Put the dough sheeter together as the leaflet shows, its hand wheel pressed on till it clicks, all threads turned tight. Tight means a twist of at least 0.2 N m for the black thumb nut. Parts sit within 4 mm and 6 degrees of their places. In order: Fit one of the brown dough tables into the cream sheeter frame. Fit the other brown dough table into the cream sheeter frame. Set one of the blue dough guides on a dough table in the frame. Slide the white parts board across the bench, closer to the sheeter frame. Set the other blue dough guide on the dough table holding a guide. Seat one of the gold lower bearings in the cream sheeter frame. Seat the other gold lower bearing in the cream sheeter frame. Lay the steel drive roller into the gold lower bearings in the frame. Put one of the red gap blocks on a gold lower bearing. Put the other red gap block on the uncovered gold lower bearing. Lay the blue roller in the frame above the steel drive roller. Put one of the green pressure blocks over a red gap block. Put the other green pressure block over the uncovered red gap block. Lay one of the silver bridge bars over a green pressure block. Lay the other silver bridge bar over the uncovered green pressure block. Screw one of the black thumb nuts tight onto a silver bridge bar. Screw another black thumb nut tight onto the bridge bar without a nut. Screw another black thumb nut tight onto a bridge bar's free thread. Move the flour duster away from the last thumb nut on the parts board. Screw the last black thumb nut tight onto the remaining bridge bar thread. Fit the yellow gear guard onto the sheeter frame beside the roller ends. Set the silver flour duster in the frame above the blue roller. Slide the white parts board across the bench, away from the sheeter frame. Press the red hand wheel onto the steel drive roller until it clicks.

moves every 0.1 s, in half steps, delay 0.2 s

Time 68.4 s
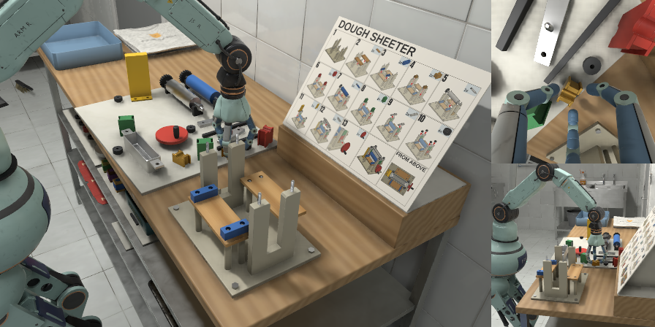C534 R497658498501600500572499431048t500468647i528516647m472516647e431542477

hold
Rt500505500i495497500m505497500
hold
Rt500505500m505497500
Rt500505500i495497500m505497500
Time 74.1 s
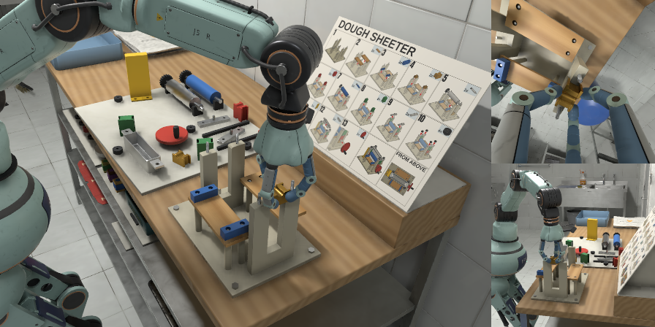C534 R519620400501600504551503414028t500473647i516510645m483510645e438549428

R500516500
R500534500
R500548500
R500552500
R500556500
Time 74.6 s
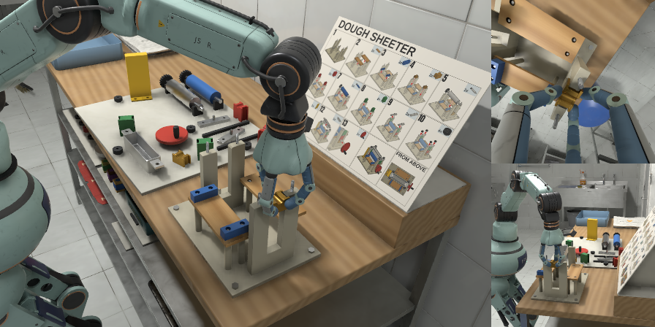C534 R519626400500600504551503414028t500473647i516510645m483510645e438550428

R499554502
R500542500
R500528500
R500512500
hold
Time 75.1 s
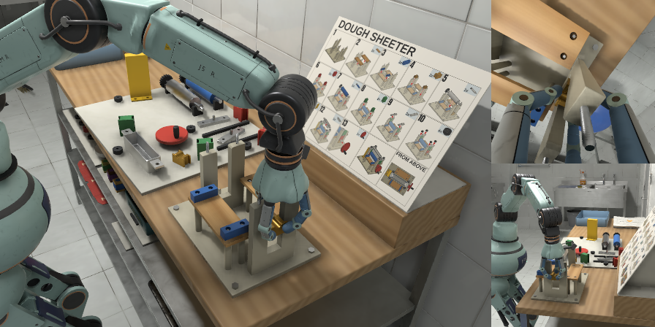C534 R519639400501600504551503414028t500473647i516510645m483510645e440554428

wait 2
R500502500t500507498i500496500m501496499
Rt500501500i499500500m501500500
Rt500498500i502501500m498501500
Rt500496500i504502500m496502500
Rt500493499i510505500m490504500
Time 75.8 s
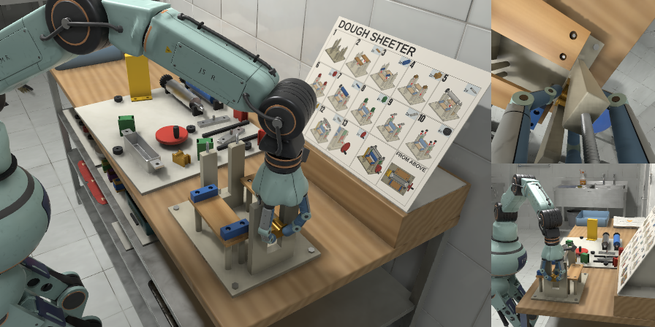C534 R519639400500600504551503414030t500471647i517511645m483511646e441554428

Rt500496500i510505501m490504501
Rt500499500
Rt500501500m496502501
hold
hold
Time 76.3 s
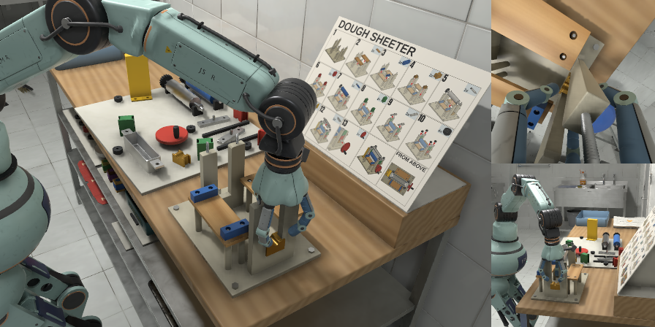C534 R519639400500600504551503414048t500467647i527516646m472516646e441554428

R500480500
R500454500
R503420497500502500500
R504396495499502502500
R501390498497504503500
R494400504495508502500
